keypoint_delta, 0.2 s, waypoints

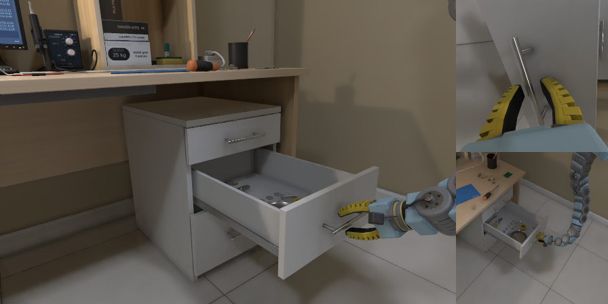R 297 397 675, -54 49 68, -30 -87 39, 35. Base. Camera 446, -1 28 96, 100 2 0

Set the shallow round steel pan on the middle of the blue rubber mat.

R508482488503502499506511499
